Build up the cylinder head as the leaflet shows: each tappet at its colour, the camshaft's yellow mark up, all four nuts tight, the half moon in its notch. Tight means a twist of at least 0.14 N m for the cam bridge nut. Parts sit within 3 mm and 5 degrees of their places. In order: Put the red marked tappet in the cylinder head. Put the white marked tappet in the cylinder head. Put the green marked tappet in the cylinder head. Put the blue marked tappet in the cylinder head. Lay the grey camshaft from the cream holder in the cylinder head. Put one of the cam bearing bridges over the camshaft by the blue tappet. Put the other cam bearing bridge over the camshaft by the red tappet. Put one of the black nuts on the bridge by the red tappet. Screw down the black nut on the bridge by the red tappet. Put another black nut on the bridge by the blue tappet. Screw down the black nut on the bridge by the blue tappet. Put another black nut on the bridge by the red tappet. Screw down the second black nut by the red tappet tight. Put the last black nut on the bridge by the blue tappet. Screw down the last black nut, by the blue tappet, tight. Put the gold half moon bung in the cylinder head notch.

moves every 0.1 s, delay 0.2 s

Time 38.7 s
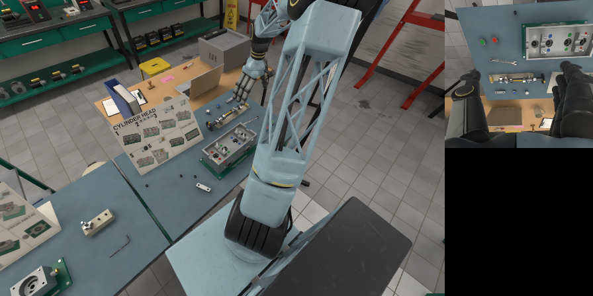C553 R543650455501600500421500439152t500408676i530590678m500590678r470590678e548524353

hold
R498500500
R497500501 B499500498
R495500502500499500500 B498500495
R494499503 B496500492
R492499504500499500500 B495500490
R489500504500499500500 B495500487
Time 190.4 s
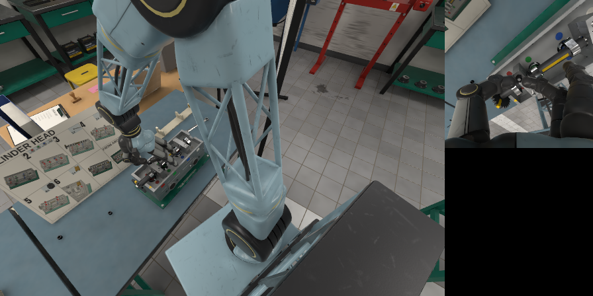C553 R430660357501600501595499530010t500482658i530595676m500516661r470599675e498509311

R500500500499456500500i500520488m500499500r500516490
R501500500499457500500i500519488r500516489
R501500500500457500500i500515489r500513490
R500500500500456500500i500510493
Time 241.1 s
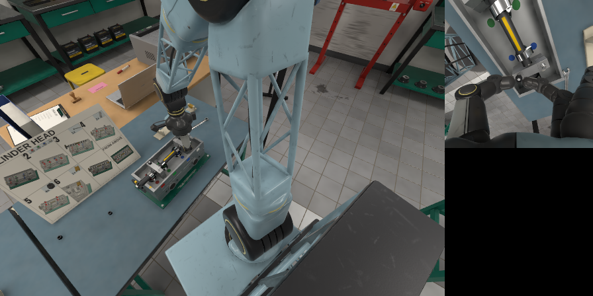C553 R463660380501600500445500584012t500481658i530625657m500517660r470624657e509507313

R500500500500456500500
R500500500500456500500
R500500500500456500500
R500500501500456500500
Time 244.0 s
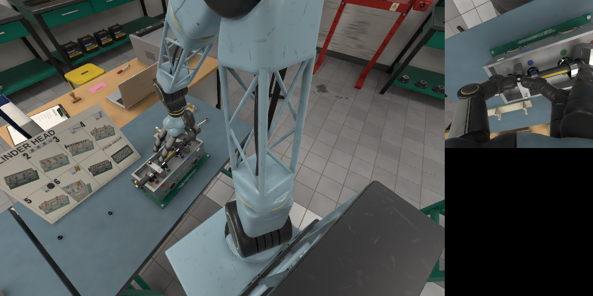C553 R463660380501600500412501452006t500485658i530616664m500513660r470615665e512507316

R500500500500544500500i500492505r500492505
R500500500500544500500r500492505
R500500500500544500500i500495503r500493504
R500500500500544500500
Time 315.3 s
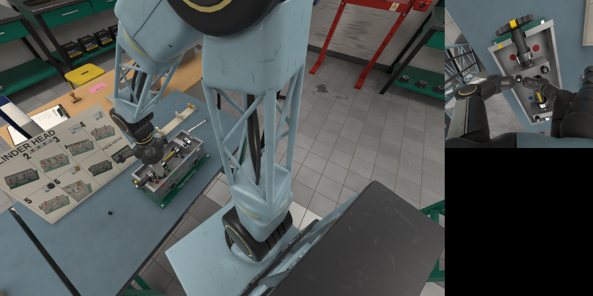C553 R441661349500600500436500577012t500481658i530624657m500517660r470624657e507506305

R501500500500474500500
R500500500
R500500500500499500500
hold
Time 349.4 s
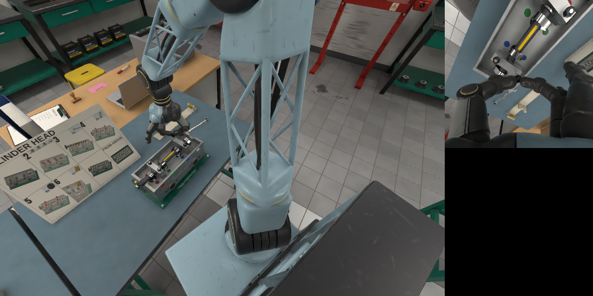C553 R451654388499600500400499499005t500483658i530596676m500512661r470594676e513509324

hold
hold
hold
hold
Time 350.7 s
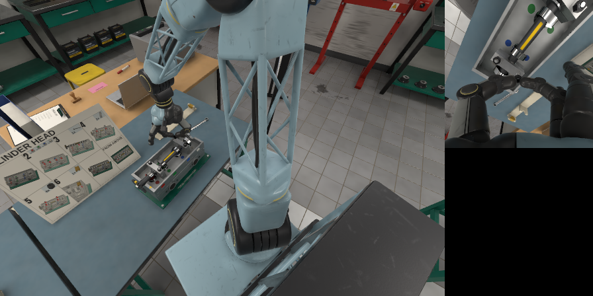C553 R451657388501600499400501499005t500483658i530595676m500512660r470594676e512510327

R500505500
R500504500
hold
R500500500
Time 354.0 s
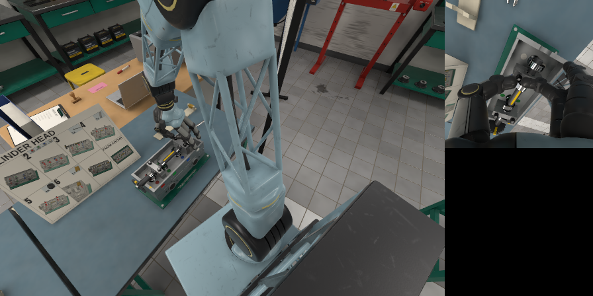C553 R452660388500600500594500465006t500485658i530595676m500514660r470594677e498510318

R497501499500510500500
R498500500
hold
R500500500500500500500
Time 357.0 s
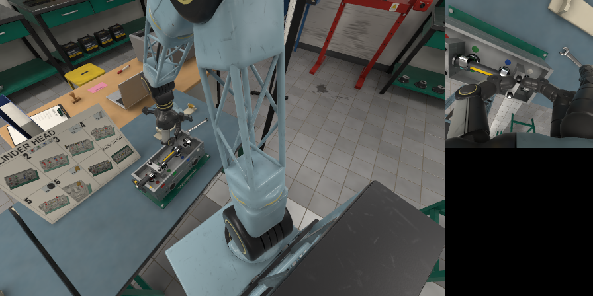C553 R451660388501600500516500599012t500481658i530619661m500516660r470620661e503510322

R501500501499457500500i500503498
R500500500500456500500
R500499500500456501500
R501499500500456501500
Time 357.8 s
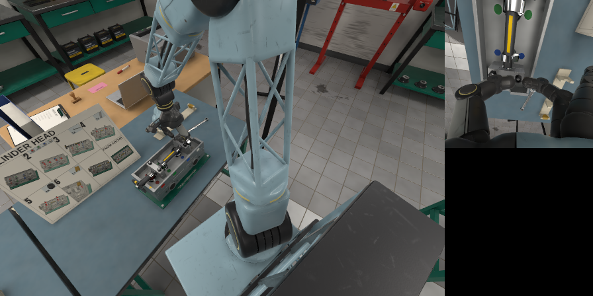C553 R451660388501600500406500534012t500481658i530625657m500516660r470625657e509510326

R500500500500454500500
R500500500499454500500
R501500500499454500500e510502509
R500500500500455500500
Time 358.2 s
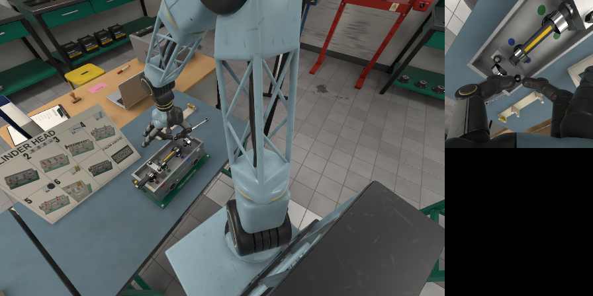C553 R451660388500600500403501476012t500481658i530625657m500516660r470625657e511511328

R500500500500455500500
R500500500500454500500
R500500500500454500500
R500500500500457500500
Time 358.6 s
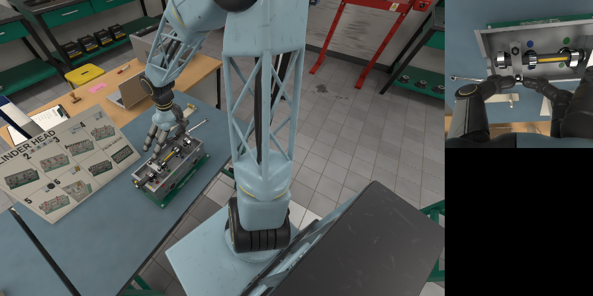C553 R451660388501600500446500416012t500481658i530625657m500516660r470625657e515512332

R500500500500473500500
R500500500500490500500
hold
hold
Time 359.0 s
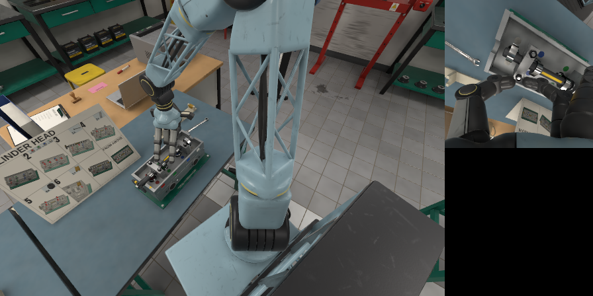C553 R451660388501600500484500401012t500481658i530625657m500516660r470625657e517512333

R501500500t500502500m500498500
R502500500500502500500t500505500m500495500
Rm500495500
R501500500500505500500t500505500m500494500
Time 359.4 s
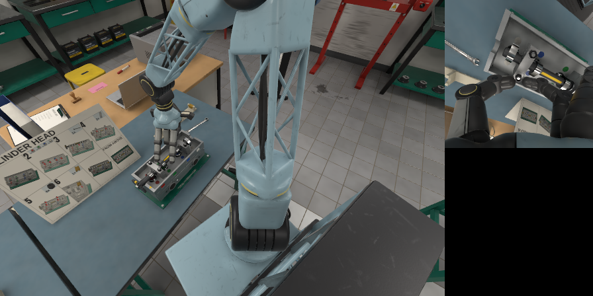C553 R452660388501600500483500401008t500483658i530625657m500514660r470625657e517512333

R501500500500520500500t500501499m500497498
R501500500500536500500t500502497i500497502m500493495r500496503
R501501500500545500500t500505496i500493506m500490494r500493506
R501500501500547500500i500493506m500490494r500493506
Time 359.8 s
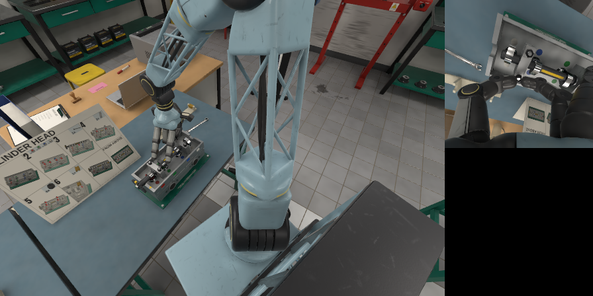C553 R452660388501600500457500410007t500484659i530624658m500514661r470624658e516512332

R501500501500547500500i500492506r500492506
R501500501500546500500i500492506r500492506
R501500501500546500500i500492506r500492506
R501500501500546500500i500492505r500492505
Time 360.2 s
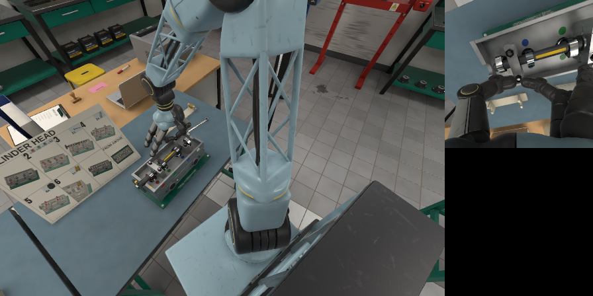C553 R452660388501600499410500456007t500484658i530614666m500514661r470614666e512511329

R501500501500546500500i500492505r500492505
R501500500500546499500i500493504r500493504
R501500500500546499500i500493504r500493504
R501500500501546500500
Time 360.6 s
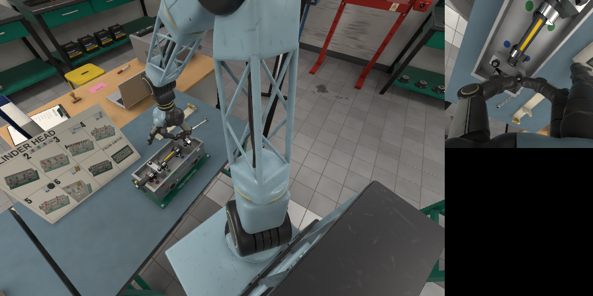C553 R452660388500600499401500513006t500485658i530606671m500514660r470606671e510511327

R501499500501546500500i500495502r500495502
R501499500500545500500
R500500500500544500500i500497501r500497501
R500500500500544500500i500497501r500497501
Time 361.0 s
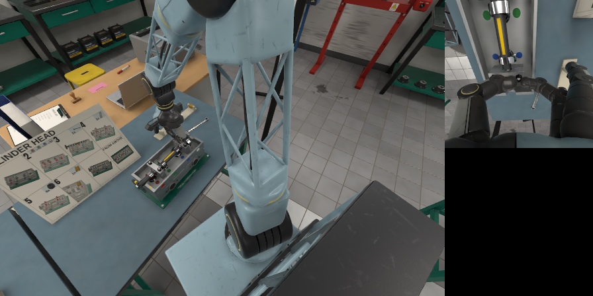C553 R452660388501600500431501572006t500485658i530598675m500513660r470598675e507510325

R500500500500544500500
R500500500500544500500
R500500500500544500500
R500500500500544500500
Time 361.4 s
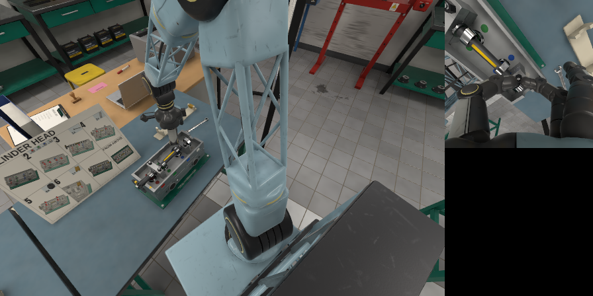C553 R452660388500600500496500600006t500484658i530595676m500513660r470595676e504510322

R500500500500544500500
R500500500500544499500e498500498
R500500500500544499500
R500500500500544500500
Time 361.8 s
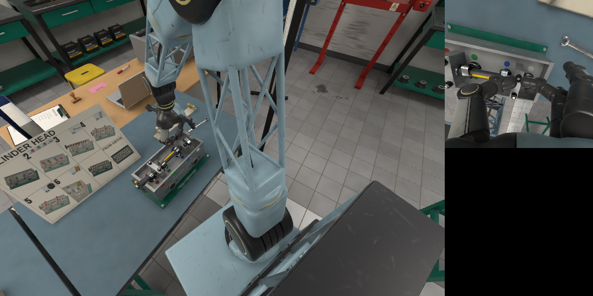C553 R452660388501600500557500582006t500484658i530595676m500513660r470595676e502510321

R500500500500544500500
R500500500500544500500
R499500501500544499500
R499500501500544499500
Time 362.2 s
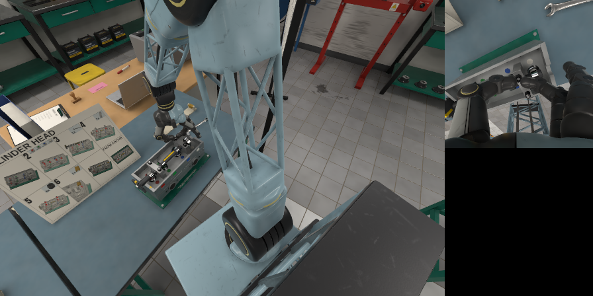C553 R452660388500600499592500539006t500484658i530595676m500513660r470595676e501510320

R499500501500544500500
R500500501500544500500
R500500501500544500500
R500500501500542499500
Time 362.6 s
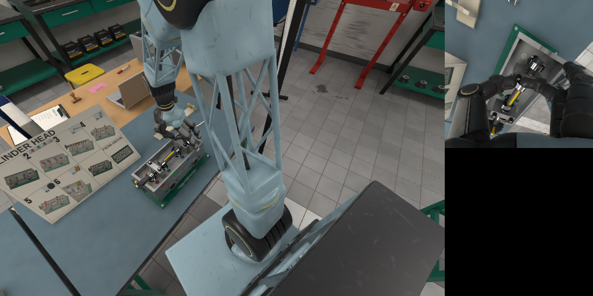C553 R452660388500600500595500469006t500484658i530595676m500513660r470595676e498510318

R500500501500527499500
hold
hold
hold
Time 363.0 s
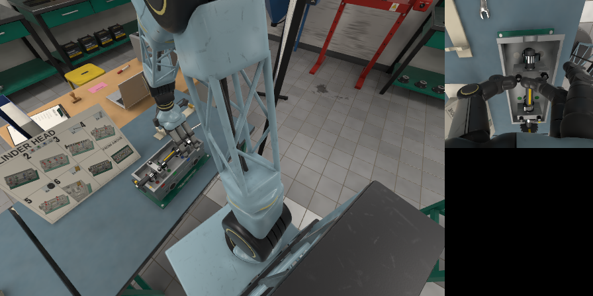C553 R452660388501600500575499434006t500484658i530595676m500513660r470595676e497510317

R500500500500500500500
hold
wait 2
R500500501500500500500t500503498m500494497
R500500501500497500500t500501500m500499500
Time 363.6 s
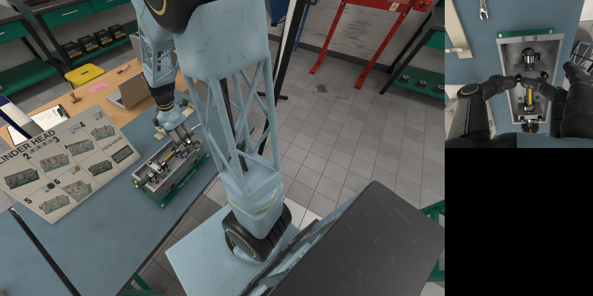C553 R452660388501600500575499433006t500484658i530595676m500513660r470595676e496510317

R500500501500482500500t500499500m500501500
R500500501500466500500
R500500501500457501500t500498500m500501500
R500500500500456501500t500498500m500501500
R500500500500456500500t500498500m500502500
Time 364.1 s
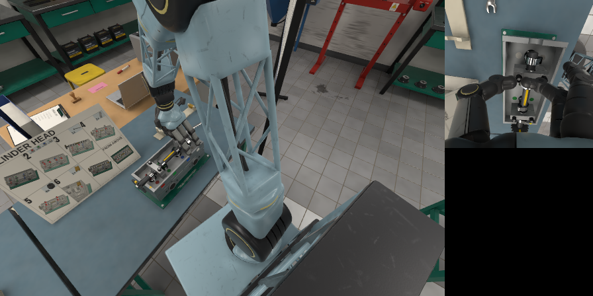C553 R452660388501600500592499461008t500484658i530595676m500514661r470595676e498510318

R500500500500456500500i500510495r500510495
R500500500500455500500i500517491r500517491
R501500500500456500500i500520488r500520488
R501500500500456500500i500517488r500517488
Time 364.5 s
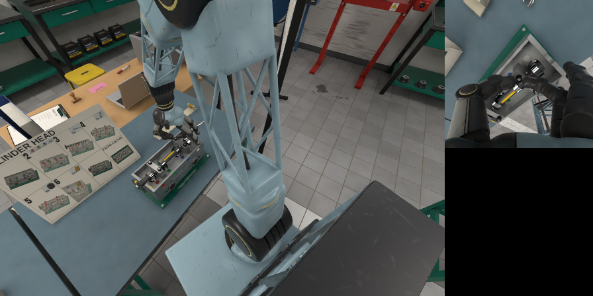C553 R452660388501600500597499524011t500482658i530600673m500516661r470600673e500510319

R500500500500456501500i500512491m500500499r500512491
R500500499500456501500i500508494r500508494
R500500499500456500500i500505496r500505496
R500500500500456500500
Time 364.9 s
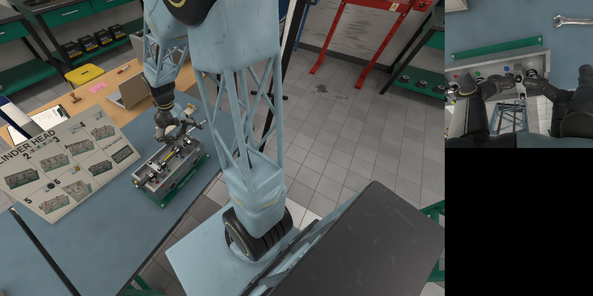C553 R452660388501600500569499572012t500482658i530620661m500517660r470620661e501510320

R500500501500456500500
R501500500500456500500i500502498
R500499500500456500500e508500506
R500499500499456500500
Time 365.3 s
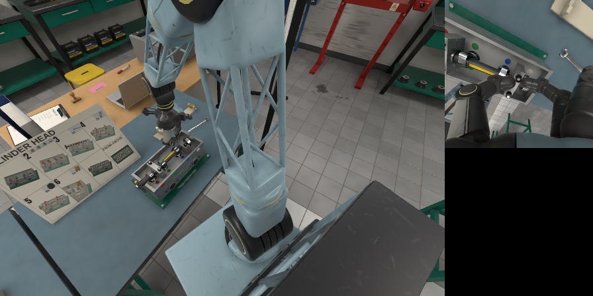C553 R452660388501600500504500600012t500482658i530622659m500516660r470624657e504510322

R501500500499456500500
R500501500500456500500
R500500500500456500500
R501500500500455500500
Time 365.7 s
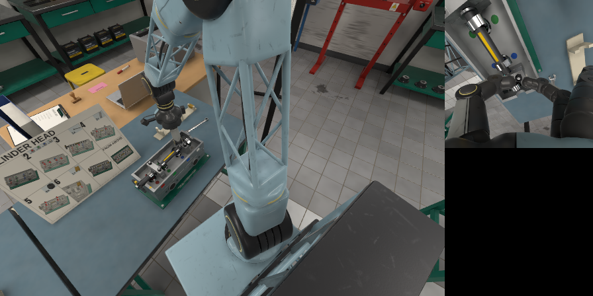C553 R452660388501600500443501582012t500482658i530623659m500517660r470624657e507510324

R500500500500454500500
R500500500500454500500
R500499500499454500500
R500500500499454500500
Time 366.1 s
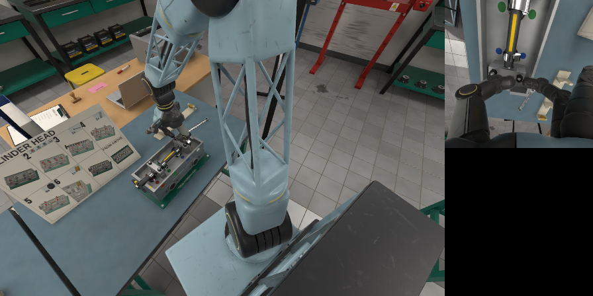C553 R452660388501600500404501529012t500482658i530623659m500517660r470624657e509510326

R500500500500454500500
R500500500500454500500
R500500500499454500500e511502508
R501500500499454500500
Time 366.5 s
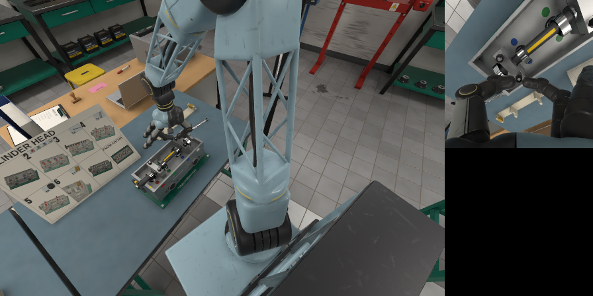C553 R452660388501600500407501463012t500482658i530623659m500517660r470624657e512511328

R501500500500455501500
R500500500500454501500
R499500500500457500500
R500500501500473500500
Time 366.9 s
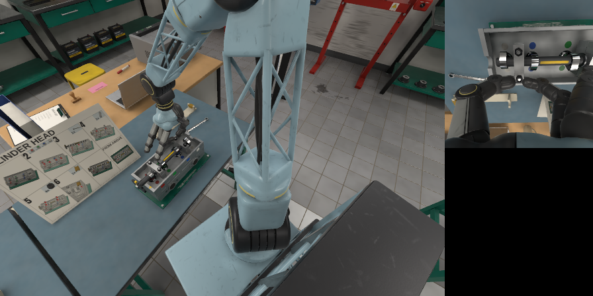C553 R452660388501600500443500418012t500482658i530623659m500517660r470624657e515511331

R500500499500490500500
hold
hold
R500500500500501500500t500502500i500502498m500499500
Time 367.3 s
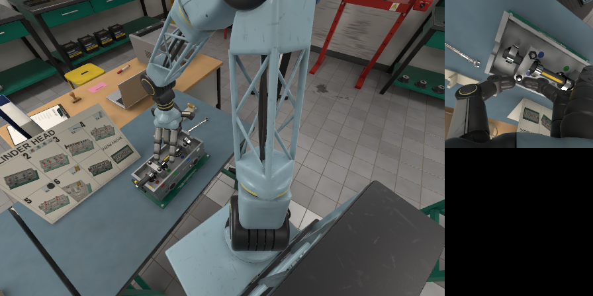C553 R452660388501600500481500402012t500482658i530623659m500517660r470624657e517512333

R500500500500502500500t500505500m500495500
R500500500500502500500
R500500500500505500500t500504500m500495500
R501500500500521500500t500500499m500499499
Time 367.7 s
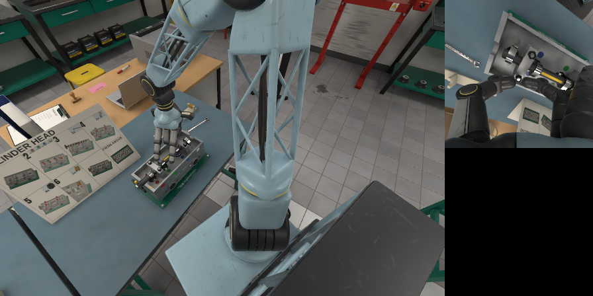C553 R452660388501600500479500402007t500484658i530622660m500514660r470624657e517512333

R501500500500538500500t500502498i500502498m500496497r500498502
R500500500500546500500t500504497i500498502m500492495r500493506
R500500500500546500500t500505497i500494505m500490495
R500500500500546500500i500492506r500492506
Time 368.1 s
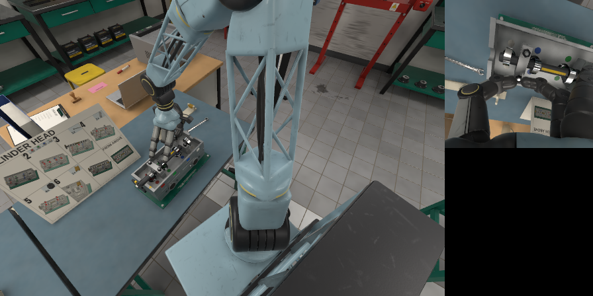C553 R452660388501600500453500412006t500485658i530621660m500514660r470624657e516511331

R500500500500546500500t500505497i500491506m500489495r500492506
R500500500500546500500i500493505r500492506
R500500501500546500500i500492505r500492505
R501500501500546499500i500492505r500492505
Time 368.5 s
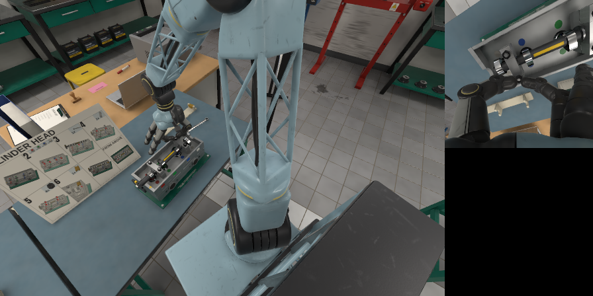C553 R452660388501600500408500461006t500485658i530613667m500514660r470615665e512511328

R501500501500545499500r500492505
R501500500500545500500i500495503r500492505
R501500500501546500500
R501500500500546500500
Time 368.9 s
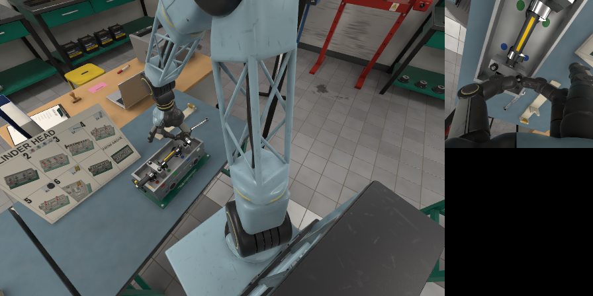C553 R452660388501600499406501534006t500485658i530604672m500513660r470604672e508510326

R501500500500546500500
R501500500500546500500
R501500500500545499500
R501500500500545499500
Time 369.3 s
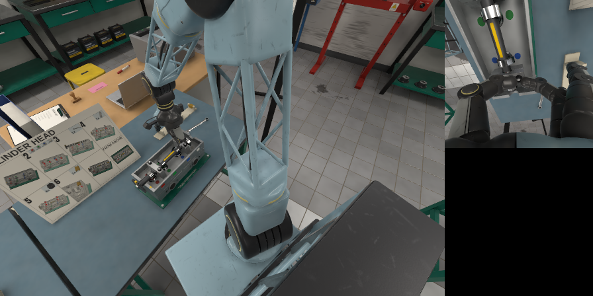C553 R452660388500600500448500585006t500485658i530601674m500513660r470599675e506510323

R502500500500545500500
R502500500500544500500
R501500499500544500500
R501500499500544500500
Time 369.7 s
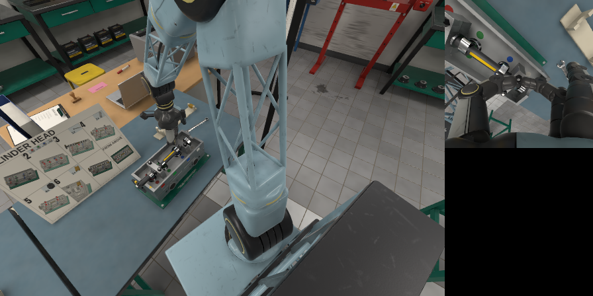C553 R452660388501600500503500600005t500485658i530601674m500513660r470599675e504510322

R501500499500544500500
R501500499500544499500
R501500499500544499500
R500500499500543500500
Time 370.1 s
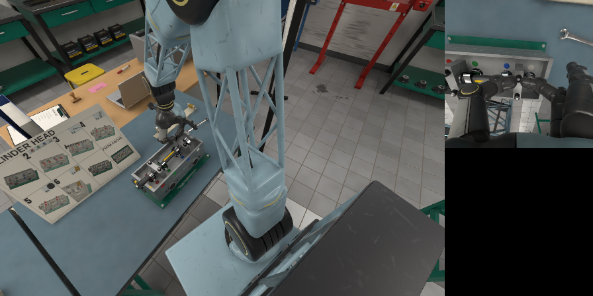C553 R452660388500600500568500573005t500484658i530601674m500513660r470599675e501510320

R500500499500543500500
R500500499500544500500
R500501499500544499500
R500501500500544499500
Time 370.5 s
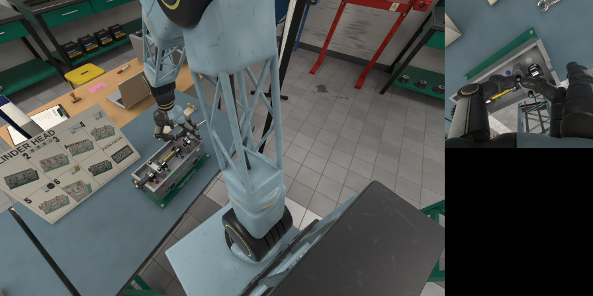C553 R452660388500600500598500518005t500484658i530601674m500513661r470599675e499510318

R500501500500544500500e497500499
R500501500500545500500
R500500500500537500500
R500500500500520500500
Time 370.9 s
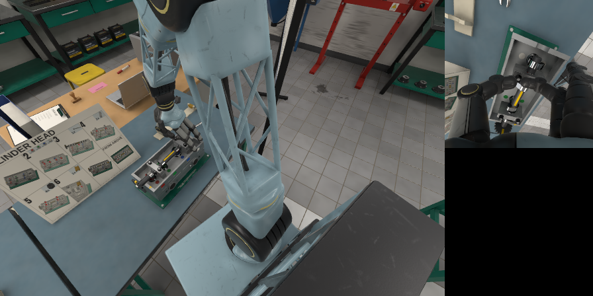C553 R452660388500600500590500455005t500484658i530601674m500513660r470599675e497510317

hold
hold
R500500500500500500500t500505497i500499500m500492495
R500500500500498500500t500502499m500497498
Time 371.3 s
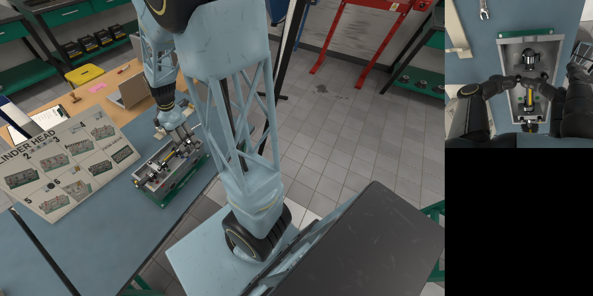C553 R452660388500600500575500434005t500484658i530601674m500513661r470599675e497510317

R500500500500483500500t500499500i500501500m500501500
R500500500500466500500i500501500
R500500500500457500500t500498500m500501500
R500500500500456500500t500498500m500501500
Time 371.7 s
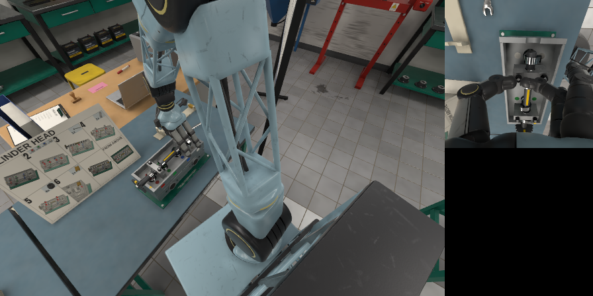C553 R452660388500600500588500453007t500484658i530601674m500514660r470599675e497510317

R500500500500456500500t500497500m500503500
R500500500500456500500t500498500i500503498m500503500r500503498
R500500500500455500500t500499500i500508495r500508495
R500500500500456500500i500513492r500514491
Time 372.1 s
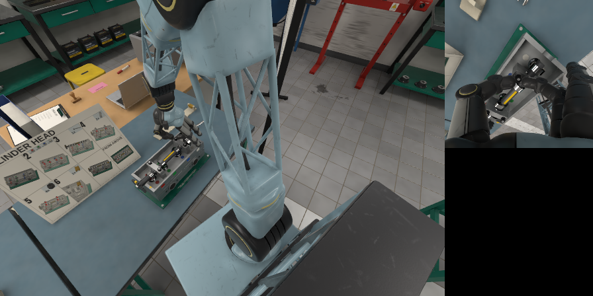C553 R452660388501600500600499508011t500481658i530601674m500515661r470599675e499510318

R500500500500456501500i500514491r500516490
R500500500500456501500i500511492r500515489
R501500500500456500500i500506495r500511491
R500500500500456500500i500505496r500507494
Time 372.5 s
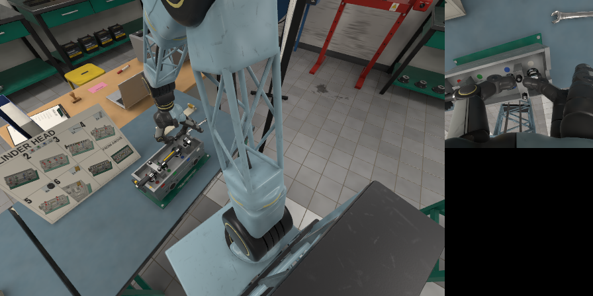C553 R452660388500600500569500572013t500481658i530616664m500517661r470617663e501510320

R500500500500456500500i500505496
R501500500500456500500r500502498e508500506
R500500500500456500500i500505496
R500500500499456500500
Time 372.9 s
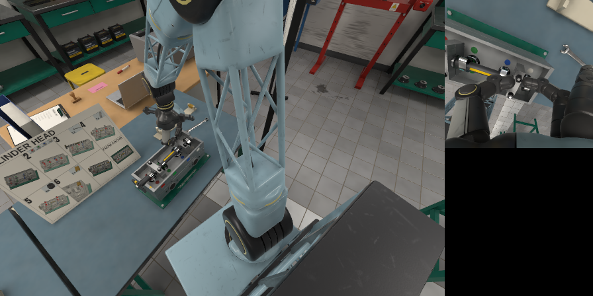C553 R452660388501600500520500598013t500481658i530620661m500517661r470624658e503510321

R500500500499456500500
R501500500500456500500
R501499500500456500500
R500499500500455500500
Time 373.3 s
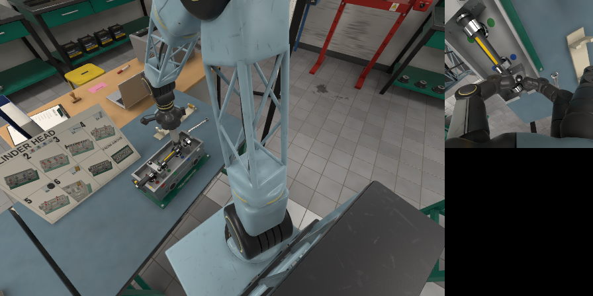C553 R452661388501600500450501586013t500481658i530624657m500517661r470624657e506510324

R500500500500455500500
R500501500499455500500
R500500500499454500500
R500500500500454501500
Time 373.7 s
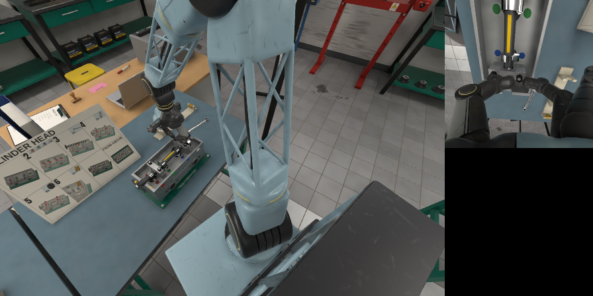C553 R452660388501600500407501538013t500481658i530624657m500517661r470624657e508510326

R501500500500454501500
R501500500500454500500e510502508
R500500500500454500500
R500500500500454500500
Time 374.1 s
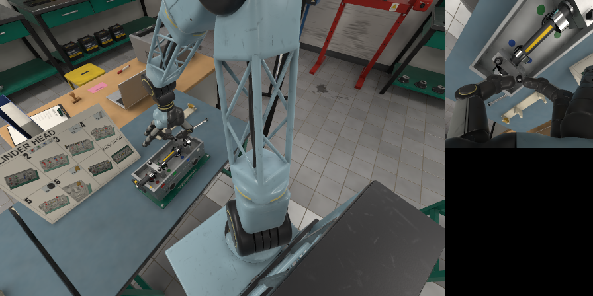C553 R452660388501600500404501471013t500481658i530624657m500517661r470624657e511511328

R500500500500454500500
R500500500499454500500
R500500500499454500500
R500500500500458500500
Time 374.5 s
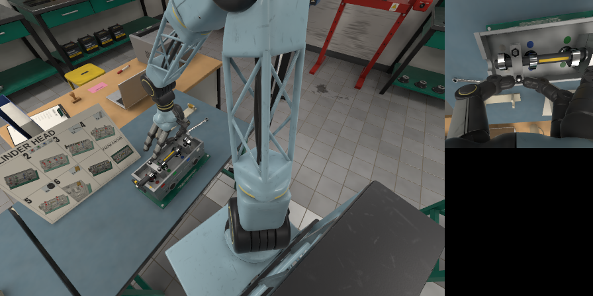C553 R452660388501600500436501423013t500481658i530624657m500517661r470624657e514511330

R500500500500473500500
hold
R500500500500499500500
hold
